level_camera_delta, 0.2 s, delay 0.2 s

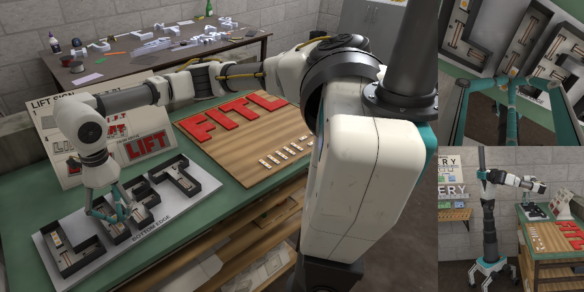R -284 610 501, 1 100 0, 76 -1 64, 4, tips 0 -12 199, 5 5 197, -5 5 198. Base. Camera 1549, -2 60 80, 100 3 0

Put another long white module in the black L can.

R425500451500498501496t500507498i495495498m505495498 B500500500
